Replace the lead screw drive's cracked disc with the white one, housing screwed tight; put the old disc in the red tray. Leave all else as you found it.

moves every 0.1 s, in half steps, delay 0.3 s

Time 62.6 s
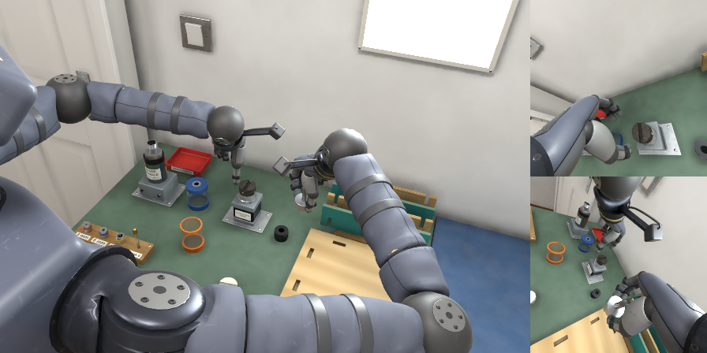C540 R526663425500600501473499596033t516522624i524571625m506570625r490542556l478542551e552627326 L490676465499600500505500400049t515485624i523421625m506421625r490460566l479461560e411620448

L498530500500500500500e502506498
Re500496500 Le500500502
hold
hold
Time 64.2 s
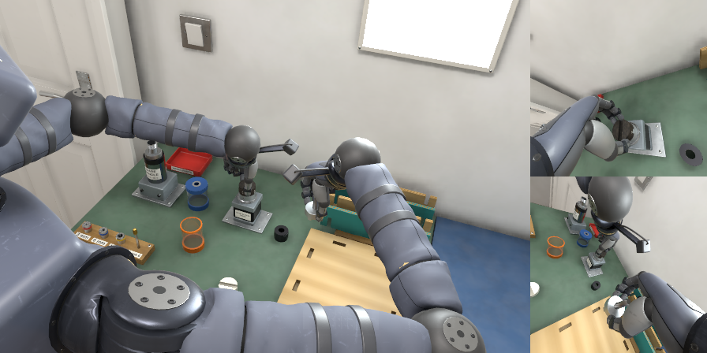C540 R528663423500600500476500597033t516522624i524571625m506570625r490542556l478542551e553626323 L492683464500600500508500400032t515476624i524429625m506429624r490460564l479461557e415623446

L455478558500488500500t503468488i498517496m501519494r500500497l500500498
L440488576500486500500t500474492i499512497m501516495l500500498
L433500584500486500500t499481495i499508498m501512496r500499497l500499498e446496523
L433506586500486500500t498487497i499505499m501510497l500499498e454494520
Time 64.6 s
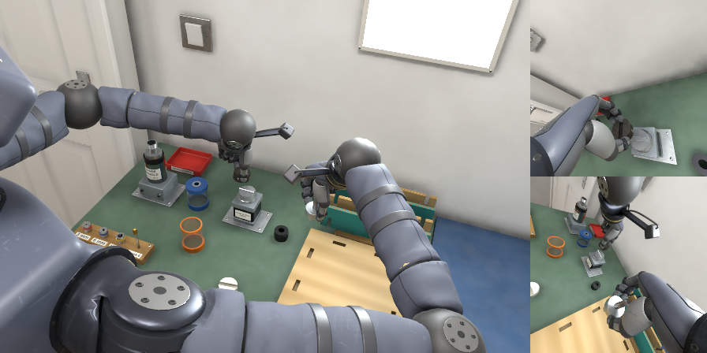C540 R528663422500600500476500597033t516522624i524571625m506570625r490542556l478542551e553626323 L488677470500600500513500401029t517475624i523432625m505428625r490460561l479460555e412620448

L433514586500484500500t497491498i500502499m501508497r499499498l500499498e457498516
L433518584500484500500t497493499i500500499m500506498
L433524584502486500500m500507498r499499499l500499499
L435532584502486500500t500487497i499503500m500511496r500498499
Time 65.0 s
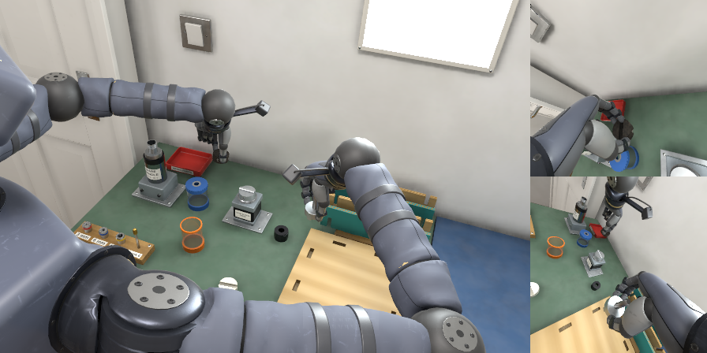C540 R528663423500600500476500597033t516522624i524571625m506570625r490542556l478542551e553626323 L474677488500600500524500403031t516476624i524433625m506428626r491459558l479459552e401619453

L437540582500486500500t501480495i499506499m500515495
L442550575500486500500t501480494
L453558560502488500500e499524494
L464562543502492500500t500483495m500514495e509526493
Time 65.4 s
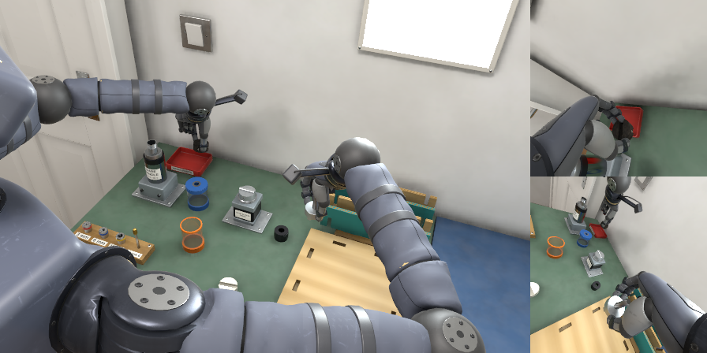C540 R528663423500600500476500597033t516522624i524571625m506570625r490542556l478542551e553626323 L460683507500600500534500406031t515476624i524433625m506427626r490457556l478458551e394621455

L480552526502494500500
L493540511t499484496i499505499m500513495
L500520500
L500506498t500483496m500514495
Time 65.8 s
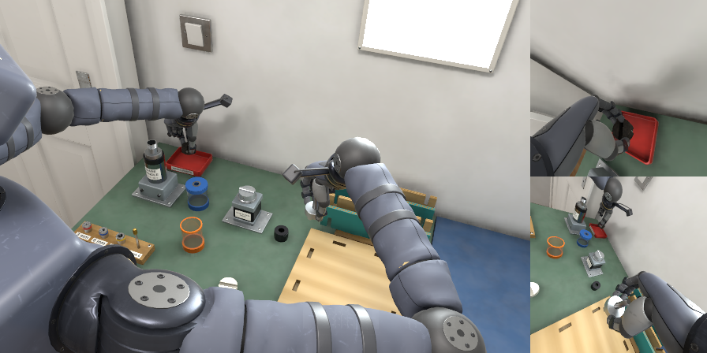C540 R528663423500600500476500597033t516522624i524571625m506570625r490542556l478542551e553626323 L450696519500600500542500409030t515476624i524433625m506428626r490457556l478458551e393627454

hold
hold
L500514498
L502528498t499484496m500513496
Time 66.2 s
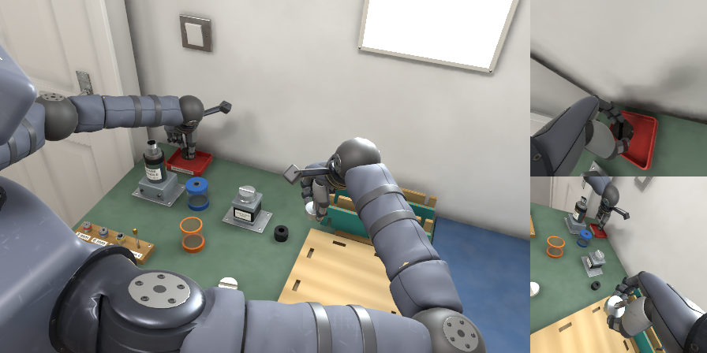C540 R528663423500600500476500597033t516522624i524571625m506570625r490542556l478542551e553626323 L450700519500600500543500409031t515476624i524433625m506428626r490457556l478458551e395630452

L502532498
L502524498
L500514498
hold
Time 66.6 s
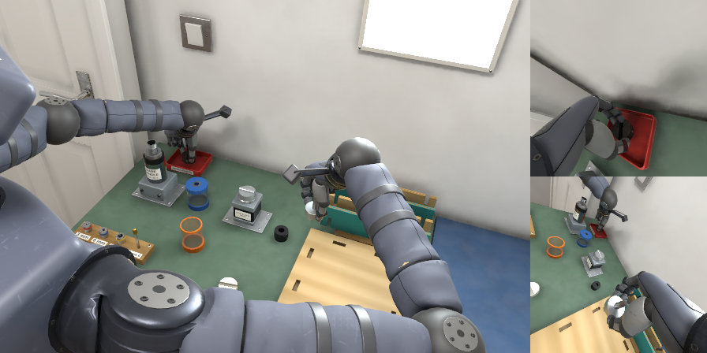C540 R528663423500600500476500597033t516522624i524571625m506570625r490542556l478542551e553626323 L450705519500600500543500409031t515476624i524433625m506428626r490457556l478458551e397633451

Lt500485496i499504499
hold
L500500502500500500500
R500500500 Li499503499m500512495
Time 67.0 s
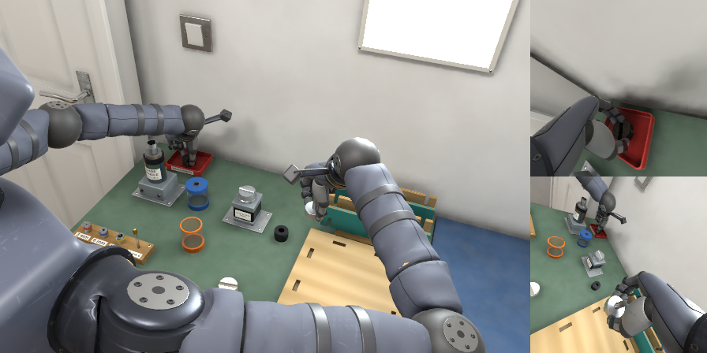C540 R528663422500600500476500597033t516522624i524571625m506570625r490542556l478542551e553626323 L450706519500600501543501410031t515476624i524433625m506428626r490457556l478458551e397634451

L500502500
hold
hold
hold
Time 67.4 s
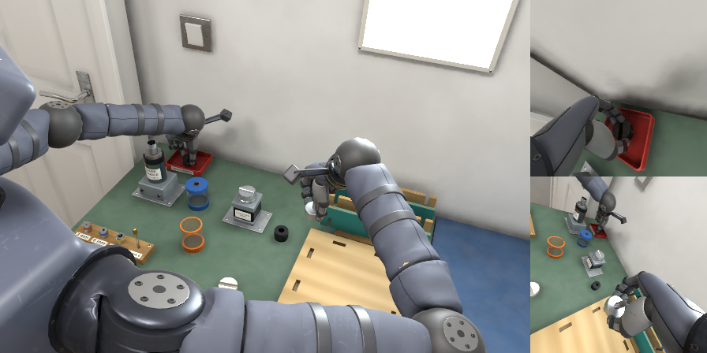C540 R528663422500600500476500597033t516522624i524571625m506570625r490542556l478542551e553626323 L450706519500600501543501410031t515476624i524433625m506428626r490457556l478458551e397634451

L500500500
hold
hold
hold
L500504500t500488497m500511496
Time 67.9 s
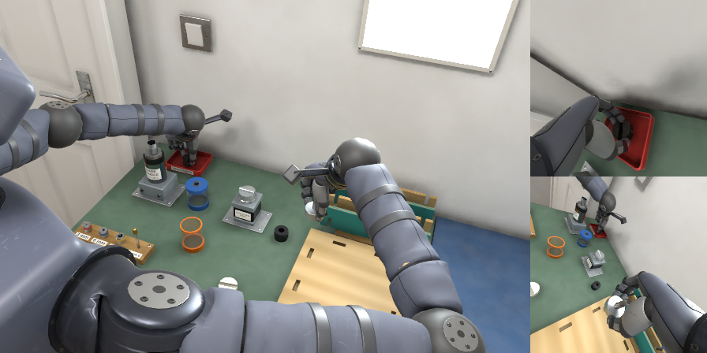C540 R528663422500600500476500597033t516522624i524571625m506570625r490542556l478542551e553626323 L450706519500600501543501410031t515476624i524433625m506428625r490457556l478458551e397634451

L500506498498498500500t500495499i500501500m500505499
Lt500501500i500499500m500499500
Lt500502500i500498500m500498500
Lt500503500i500496500m500497500
L500500498t500504500i500495501m500496500
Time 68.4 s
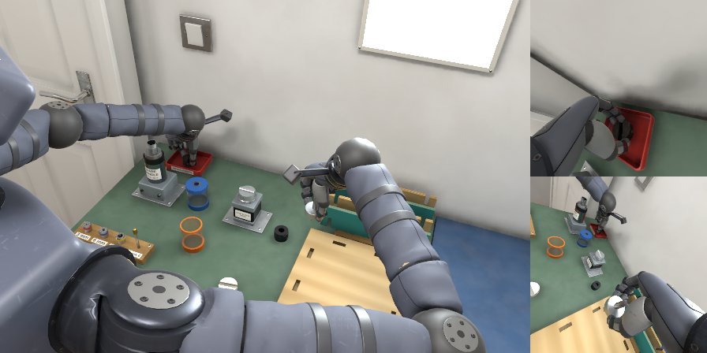C540 R528663422500600500476500597033t516522624i524571625m506570625r490542556l478542551e553626323 L450706519500600501543501410031t515477624i524433624m505428625r490457556l478458551e398634451

L500484498i500495501
L500462498500502500500t500504500i500494501m500497500r500500501l500500501
L503442488500510500500t500507500i500489500m500494499r500503503l501502503
L508432471500520500500i500488500m501494499r500503504l501503504
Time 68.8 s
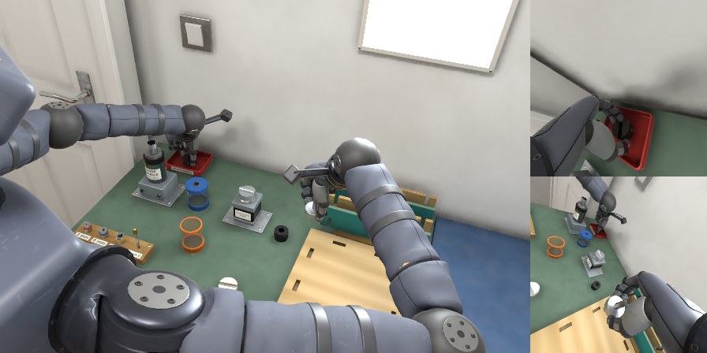C540 R528663422500600500476500597033t516522624i524571625m506570625r490542556l478542551e553626323 L450706519500600500543500410038t515480624i524430624m505424626r490457556l478458551e398634451

L517436440498534500500i500489500r500500505l501503504
L526446411498546500500i500492500r500500504l500501505e437462518
L529460395500552500500
L532472389500552500500i500497500m501503500r500500502l500499503
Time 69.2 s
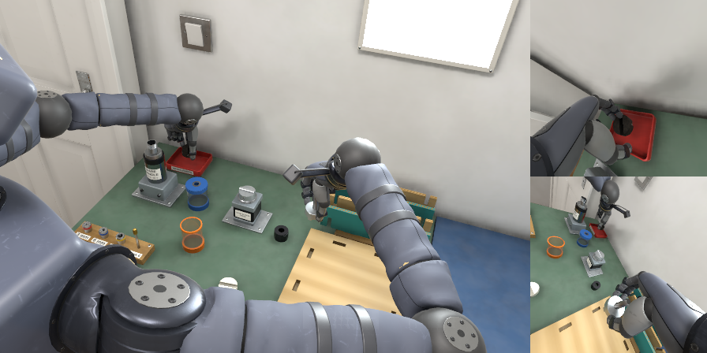C540 R528663423500600500476500597033t516522624i524571625m506570625r490542556l478542551e553626323 L451695516500600501536500407054t515486624i523420625m506416625r490460559l479460554e390628454

L534480385498552500500m501504500r500500502
L534486385498552500500i500499500m501505500r500500502
L534490385498550500500m500505500r500500502e490494501
Rt501524493i497487497r500501500 L534494385498550500500i500499500m500505500e502494500
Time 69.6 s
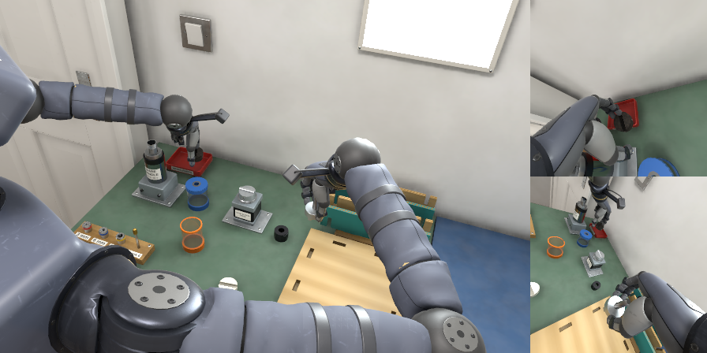C540 R528663422500600500476500597033t516522624i524571625m506570625r490542556l478542551e553626323 L458685491500600501496501400059t515488624i524415625m506413625r490459564l478461559e377622457

L536498384498552500500i500499500m500505500r500500501e510498499
L534504385498550500500i500499500m500505499e514498501
L534506385500550500500i500499500
L534508385500550500500
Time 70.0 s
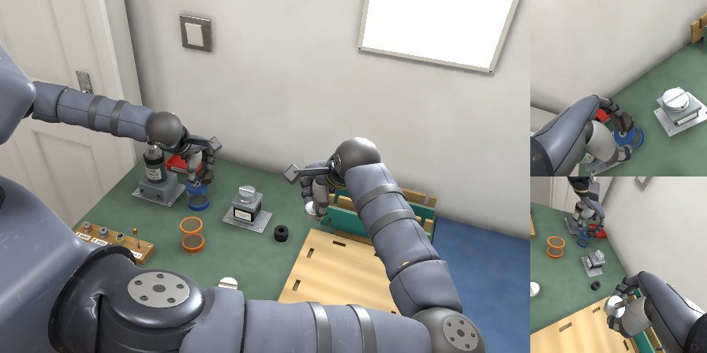C540 R528663423500600500476500597033t515523624i524571625m506570625r490543556l478542551e553626323 L465683469500600500463500407057t515488624i524416625m506415625r490459566l478461559e376621457

L534514385498550500500
L532520387498552500500e541512492
L532526389500552500500i501498500e545510492
L531534393500550500500
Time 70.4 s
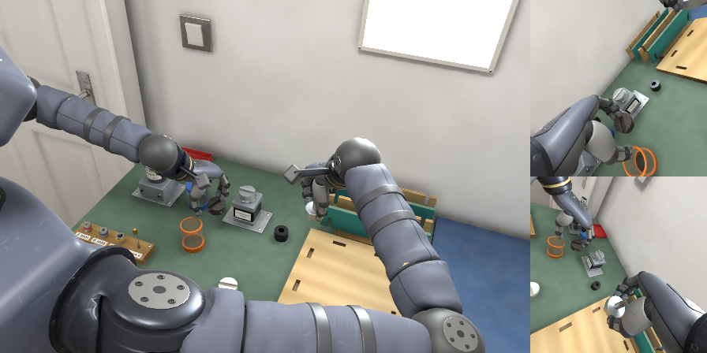C540 R528663423500600500476500597033t515523624i523571625m505570625r490543556l478542550e553626323 L473685441500600500427500432056t515488624i524418625m506417625r490459566l478461559e383623456

L528546403498548500500
L523554424498542498500i500498500m500503500
L514552455498528498500
L504544482500514500500
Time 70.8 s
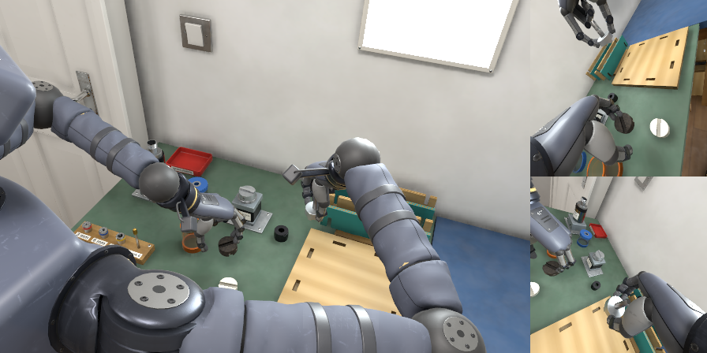C540 R528663422500600500476500597033t515523624i523571625m505570625r490543556l478542550e553626323 L480691417499600501407500464055t515488624i524418625m506417625r490459566l478461559e394627454

L500526496
hold
hold
Rt500525493i499487497m501487496 Li499498500
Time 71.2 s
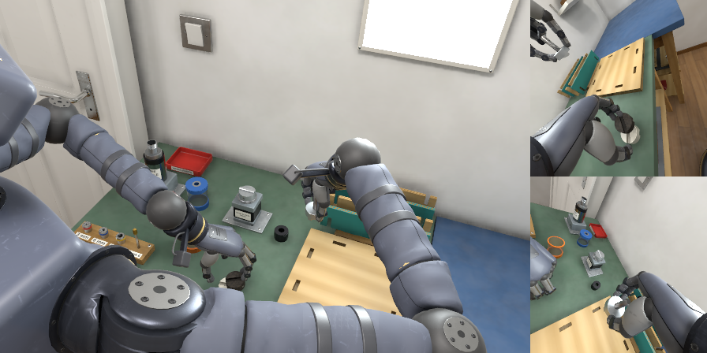C540 R528663422500600500476500597033t515523624i523571625m505570625r490543556l478542550e553626323 L483701408499600500402500482055t515488624i524418625m506418625r490459566l478461559e396632452

L500498500t500496500i500503500m500501500
L500484500t500488500i500512500e502484504
L500466502500498500500t500488500i500512500m501500500e501472508
Rt502523494i499488497m500488496 L501448512500492500500t500496500i499501500m500504500e499466508
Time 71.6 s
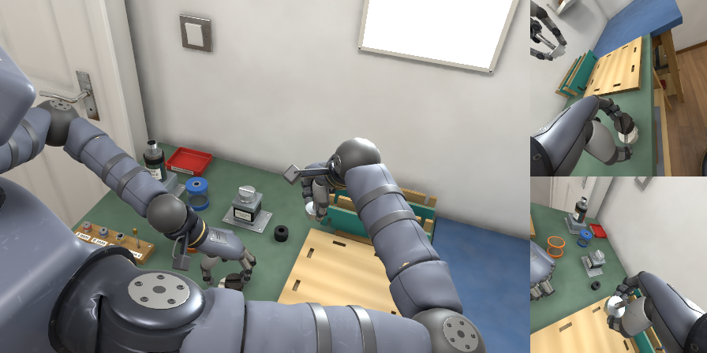C540 R528663422500600500476500597033t515523624i523571625m506571625r490543556l478542550e553626323 L483702408500600500402500482055t515488624i524418625m506418625r490459566l478461559e396633451

L502436524500484500500t501484497i499506499m500513498r500500498l501500498e497464508
L506432546500472500500t503469490i498514496m499521495r500500497e491462511
Rt502522494i498489497m499489496 L510434569500460500500t504460482i498522493m499523492r500500497l501500497e493462509
L512440589500452500500t504468485i498519494r500500497e493466507
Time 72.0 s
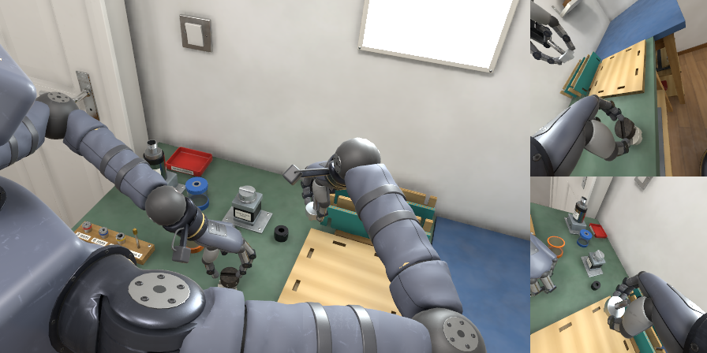C540 R528663422500600500476500597033t514522624i524570625m507571625r490543556l478542550e553626323 L483695409500600500402500479039t515477624i524428625m507419625r490459566l478461559e396628453

L513450597500450500500t504472487i498516495m500515495r500500497l500500498e496470504
L515462603500448500500t504478490i498512496m500512496r500500497l500500498
Rt503523493m500488496 L515472607502446500500t504485495i499508498m500508498r500500497l500500498
L516482609502444500500t503493498i499504499m500504499l500499498
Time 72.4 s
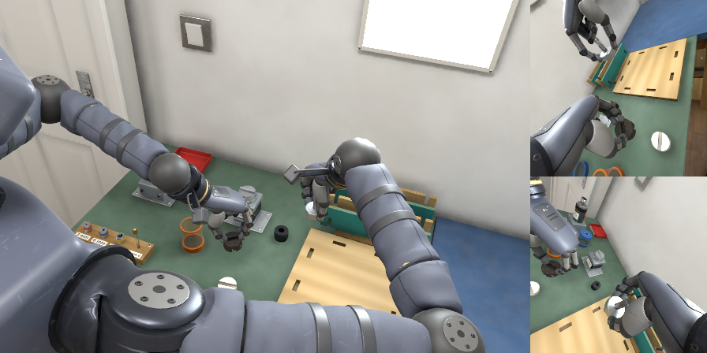C540 R528663422500600500476500597033t514522624i524570625m506571625r490543556l478542550e553626323 L485680426500600500414500449022t513468623i524432625m506430624r490459562l479461556e394619455

L515490607500444500500t502498499i500502499m500502499r500499497l500499498e524492494
Rt503525493i498487497m500487496 L512506595500448500500t501501500i499500500m500499500l500499498
Rt503526492m499487495 L511518577502456500500t501503500i500499500l500499498
Rt503527492 L506528546502470500500t501498500i500501500m500502500r499499499
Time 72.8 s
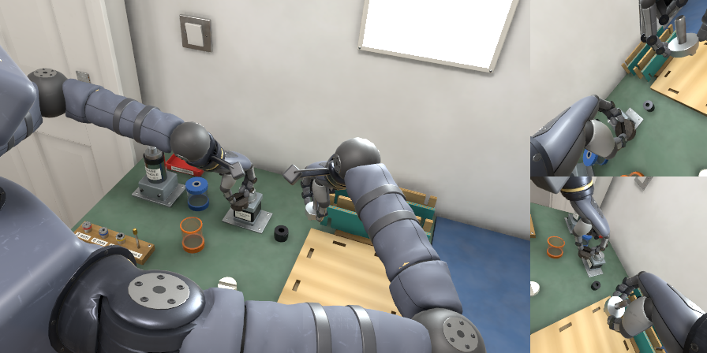C540 R528663422500600500476500597033t515522624i524570625m507571625r490543556l478542550e553626323 L488675447500600500438500422023t514468623i524432625m506430624r490460559l479460554e396618454

Rt502526492 L502528520502484500500t501490497i500505498m500506498
L498520504t502482494i499510497m500510497r499499499
Lt502483494i499509497m500509497
Lt502485495i499508498m500507498r500499499
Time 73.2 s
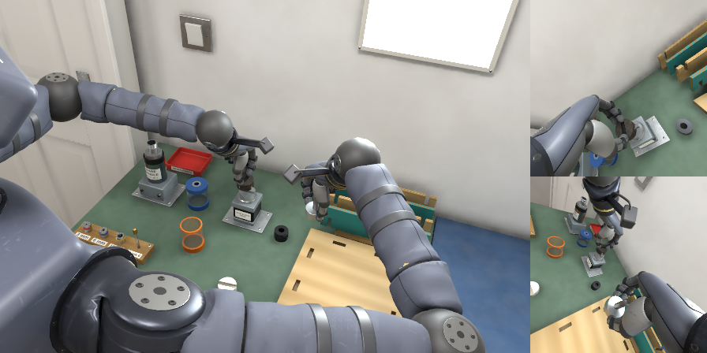C540 R528663423500600500476500597033t515522624i523571625m506570625r490543556l478542550e553627323 L491678463500600499466499406025t515470623i523431625m506428624r490459557l478459551e402619452

hold
Rt502525493 L500500500500498500500t502488496i499506498m500505498
L502500502494492501500t502490497i499505499m500505499
L504498502488486501500t502492498i499504499m500504499
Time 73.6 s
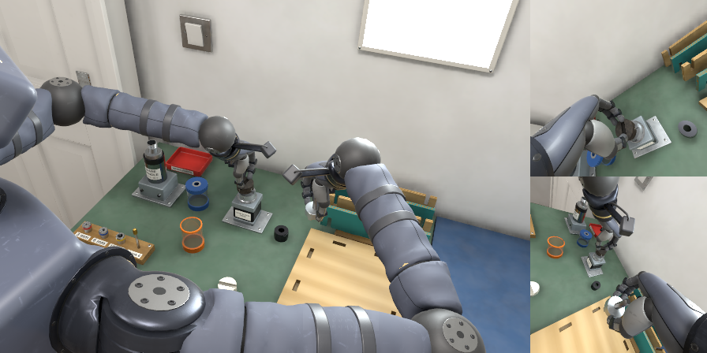C540 R528663422500600500476500597033t515522624i523571625m506570625r490543556l478542550e553627323 L490681464500600500469500405023t515469623i524432624m506430624r490458556l478459551e403621452

L504498502486480501500t502493498m500503499
L504500502488480499500t501494498i499503499
L504504502492486499500m500503499
Rt502524493i499488497m500488496 L500508502494492501500t501493498i499504499
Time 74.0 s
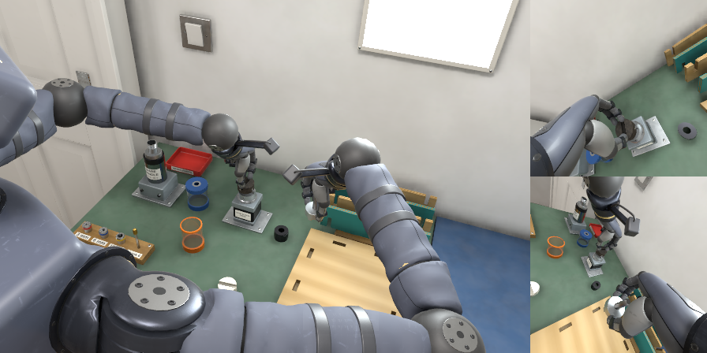C540 R528663422500600500476500597033t515522624i523570625m506570625r490543556l478542550e553627323 L491681464500600496474496403023t515469623i524432625m506430624r490457556l478459551e404621451

L500510500t502489497i499506499m500505499
L500510500t502488496i499507498m500506498
Lt502487496
Lt502488496i499506498
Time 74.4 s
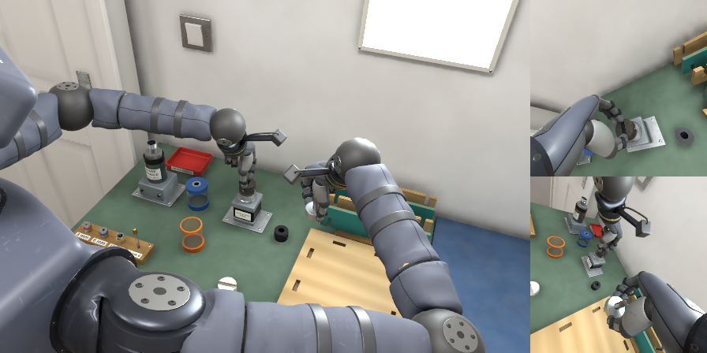C540 R528663422500600500476500597033t515522624i523570625m506570625r490543556l478542550e553627323 L492682464501599488485488402023t515469623i524431625m506429624r490457556l478459551e407623450

Lt502489497m500505499
Lt502490497i499505499
Rt501523494m500489496
L500502504t501496499i499501500m500501500r500501502l500500501
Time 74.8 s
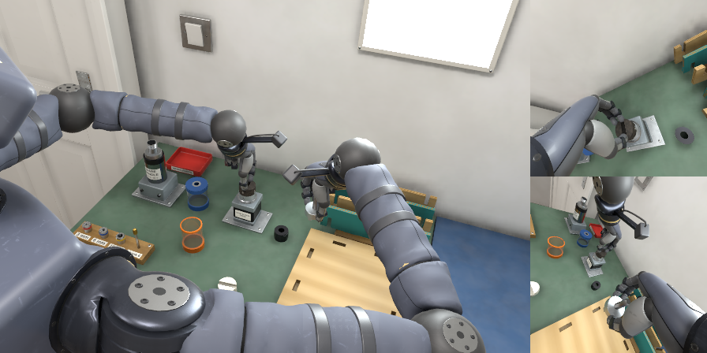C540 R528663422500600500476500597033t515522624i524570625m506570625r490543556l478542550e553627323 L492683464501599488485488402023t515469623i524432625m506430624r490457556l478459551e407623450

L501504508t501507501i500495501m500496501r500501503l500501503
L501504510t501514501i500490500m500492501r500502508l500501505
L501504510t501515502i501488501m500492501r500501505l501501504
L503504508t501514501
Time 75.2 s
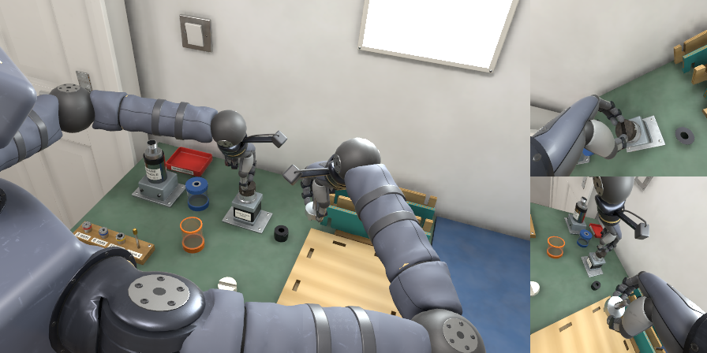C540 R528663422500600500476500597033t515522624i524570625m506570625r490543556l478542550e553627323 L492683465500599488485488402024t514470623i523433625m506430624r490458557l478459552e407623450

L503502506t500511500i500498500r500500502l500500502
L502502502t500509500e504496498
L502502502r500500502l500500502e504496498
L501502506t501501500r500500502e502496500
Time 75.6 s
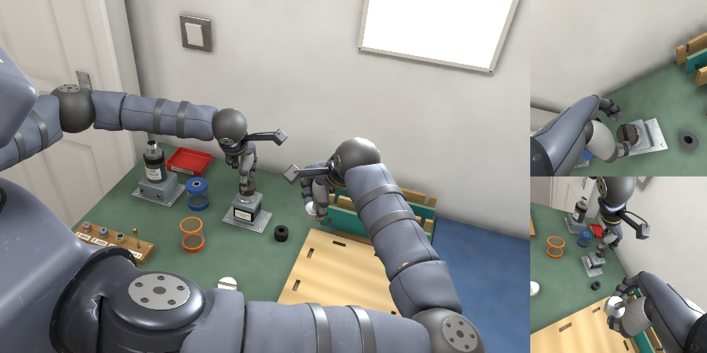C540 R528663423500600500476500597033t515522624i524570625m506570625r490543556l478542550e553627323 L492683467500599488486488402047t515483624i524421625m506422625r490459563l479460556e407623450

L501502506t500496500
Lt500494500
L500498502t500493500l501501501
Lt501493500
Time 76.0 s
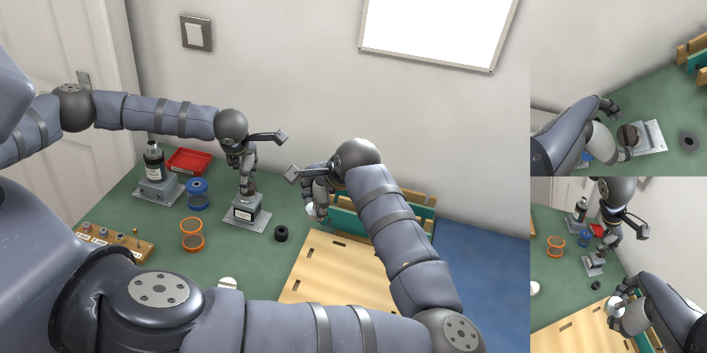C540 R528663422500600500476500597033t515522624i524570625m506570625r490543556l478542550e553626323 L493684468500599488485488402054t515491624i524422625m506422625r490459565l478460558e408623449

Lt502493500
Lt502494500i500499500m500499500
L495500494
L495500488502498500500m500499500
L497502486506490501500t501496500
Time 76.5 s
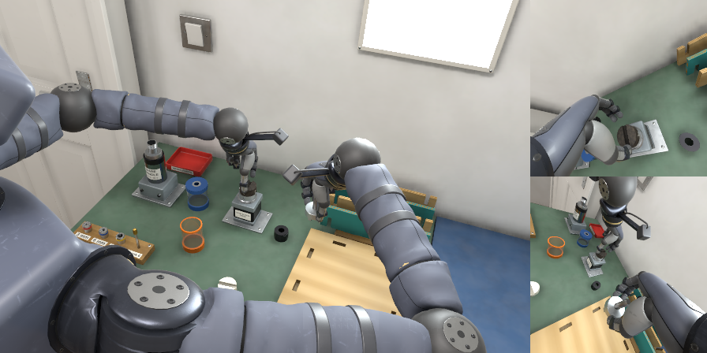C540 R528663422500600500476500597033t515522624i524570625m506570625r490543556l478542550e553626323 L493683468500599488485488402051t514488624i524422625m506421625r490460566l479461559e408623449

L501504486510482501500
L507504485514474501500t501499500
L509502489514468503500t501499500i500501500m500501500
L505502493510462503500
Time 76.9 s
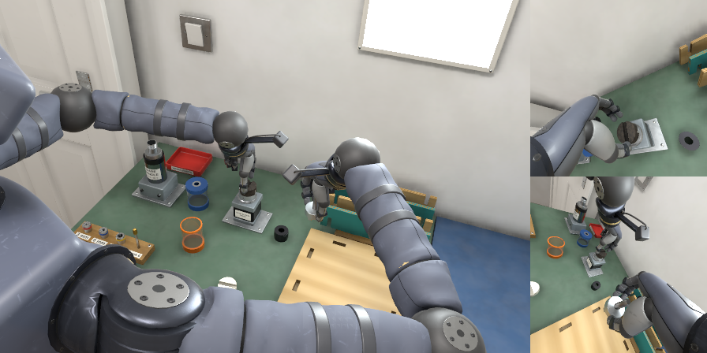C540 R528663423500600500476500597033t515522624i524570625m506570625r490543556l478542550e553626323 L492683466501600491490491401047t515483624i524421625m506420625r490460566l479461559e408623449

L502502498504458502500
L500502500502454502500t500500501
L500500500500452500500e544500470
L500500500500460500500
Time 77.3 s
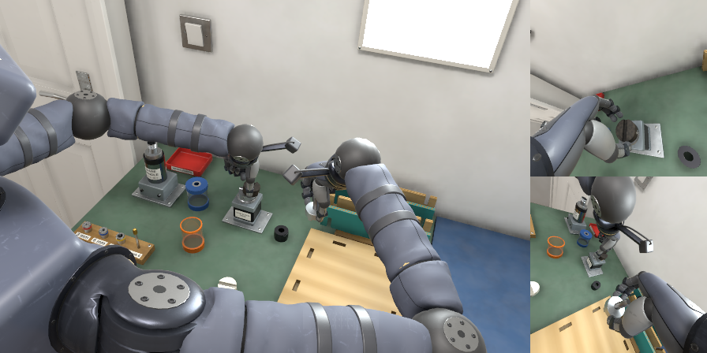C540 R528663422500600500476500597033t515522624i524570625m506570625r490543556l478542550e553626323 L493684464500600500520500402046t516483624i524422625m506421625r490460566l479461559e418625444

L500500500500470500500t500500499
L500500500500484500500
L498500500
hold
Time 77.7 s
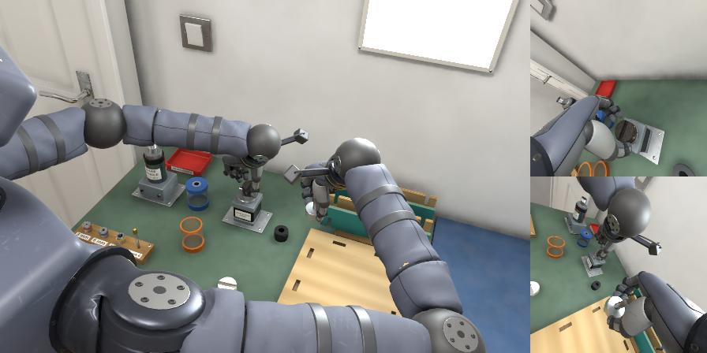C540 R528663422500600500476500597033t515522624i524570625m506570625r490543556l478542550e553626323 L493684464500600500546500411048t515484625i524422625m506421625r490460566l479461559e424625439

hold
hold
L506500497t500501500
L510500497t500496500i500504500m500504500
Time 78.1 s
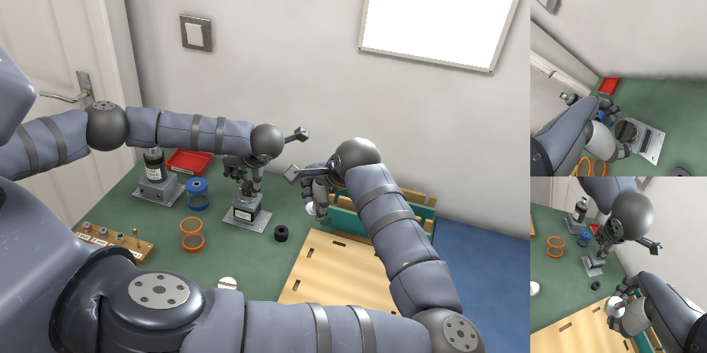C540 R528663422500600500476500597033t515522624i524570625m506570625r490543556l478542550e553626323 L493684464500600500550500414048t515484624i524422625m506421625r490460566l479461559e426625437

Rt503524493 Li500510500m500510500
Lt500496500i500504500m500505500
Lt500496500i500504500m500505500
Rt502525493i498487497m500488496 Lt500493499i500503499m500503499
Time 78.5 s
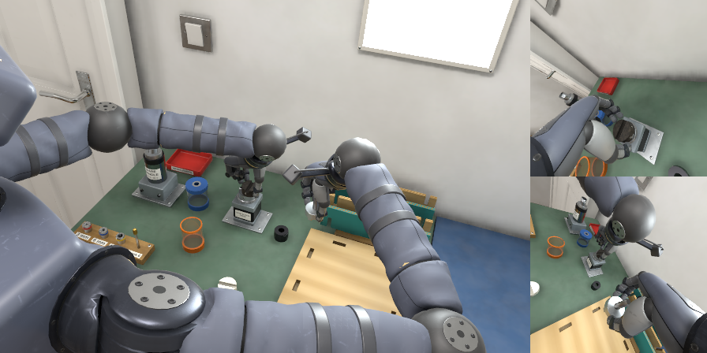C540 R528663422500600500476500597033t515522624i524570625m506570625r490543556l478542550e553626323 L495684464500600500550500413044t515483624i524424625m506424625r490460566l479461559e427625436

L500500500t502476494i499512497m500512496r500500497l500500498
Lt504461486i498519495m499519492
Lt505458482i497521493m499521491r500500497l501500497
L500498500t505457482i497523493m499523491r500500497
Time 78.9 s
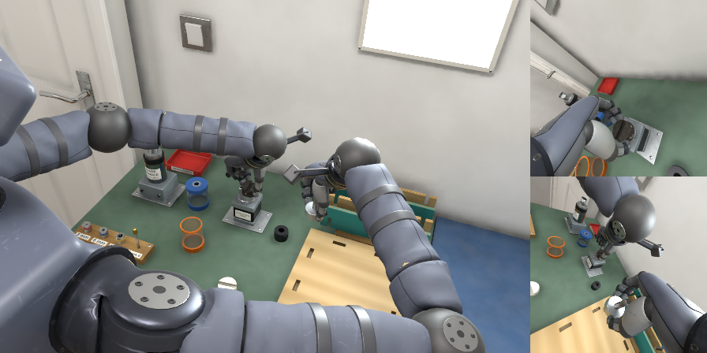C540 R528663422500600500476500597033t516522624i523570625m506570625r490543556l478542550e553626323 L494684464500600500550500413036t515480624i524429625m506429625r490460566l479461559e427625436

L498484500t504459483m500522491r500500497l501499498
L496468502t504462485i497521494m500521492r500500497l500500498
L485464517500502500500t503467489i497517496m500517494r500500497l500500498
L469468537t502474493i498513497m500513496l500500498
